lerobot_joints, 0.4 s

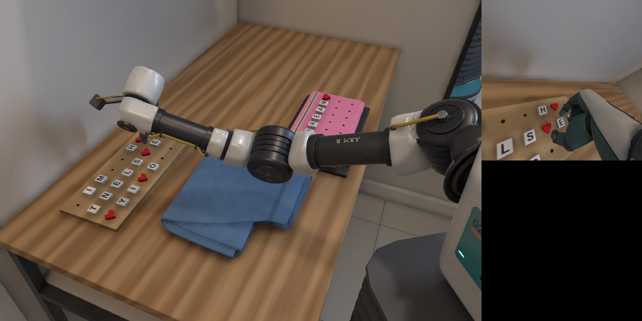R joints 59 33 51 -11 -86 55, 558 -633 80, 0 -1 -100, 18 -98 1, 18, tips 15 23 124, 15 70 125, 7 44 74, -10 40 66, -22 40 59. Torso joints 259. Base. Camera 472 243 710, -15 -74 -65, -98 20 0
{"j1.pos": 59.0, "j2.pos": 33.4, "j3.pos": 51.0, "j4.pos": -11.3, "j5.pos": -86.0, "j6.pos": 54.6, "grip.pos": 19, "thumb_x.pos": 15.3, "thumb_y.pos": 23.3, "thumb_z.pos": 124.4, "index_x.pos": 15.2, "index_y.pos": 69.6, "index_z.pos": 125.1, "middle_x.pos": 6.5, "middle_y.pos": 43.6, "middle_z.pos": 73.7, "ring_x.pos": -9.8, "ring_y.pos": 40.3, "ring_z.pos": 66.2, "little_x.pos": -21.6, "little_y.pos": 39.6, "little_z.pos": 59.1, "t1.pos": 259.0, "forward.pos": 0.0, "left.pos": 0.0, "turn_left.pos": 0.0}

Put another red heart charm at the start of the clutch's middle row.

{"j1.pos": 55.4, "j2.pos": 32.8, "j3.pos": 48.8, "j4.pos": -10.9, "j5.pos": -81.5, "j6.pos": 57.8, "grip.pos": 19, "thumb_x.pos": 15.2, "thumb_y.pos": 23.5, "thumb_z.pos": 124.4, "index_x.pos": 15.1, "index_y.pos": 69.6, "index_z.pos": 125.0, "middle_x.pos": 6.5, "middle_y.pos": 43.7, "middle_z.pos": 73.8, "ring_x.pos": -9.8, "ring_y.pos": 40.1, "ring_z.pos": 65.5, "little_x.pos": -21.4, "little_y.pos": 39.6, "little_z.pos": 58.8, "t1.pos": 259.0, "forward.pos": -0.2, "left.pos": 0.1, "turn_left.pos": 0.0}
